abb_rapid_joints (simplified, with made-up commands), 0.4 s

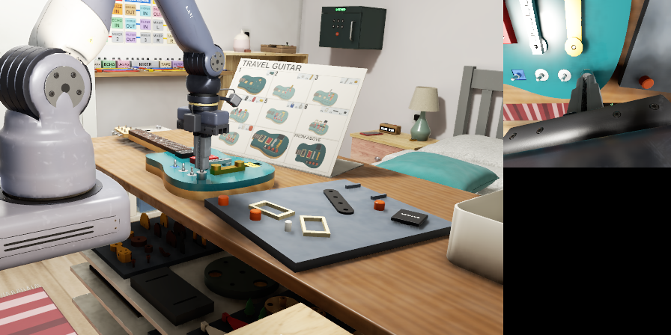R joints -13 34 109 -1 37 -3, 409 68 74, 0 0 -100, 28 -96 0, 4. Torso joints 526. Base. Camera -177 -810 354, 62 74 -26, 78 -63 4
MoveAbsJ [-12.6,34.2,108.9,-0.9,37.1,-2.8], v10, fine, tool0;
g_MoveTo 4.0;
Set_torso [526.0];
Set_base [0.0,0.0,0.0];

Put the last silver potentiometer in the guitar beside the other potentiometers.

MoveAbsJ [-12.6,34.7,109.0,-0.9,36.5,-2.8], v10, fine, tool0;
g_MoveTo 0.0;
Set_base [0.0,-0.3,0.0];
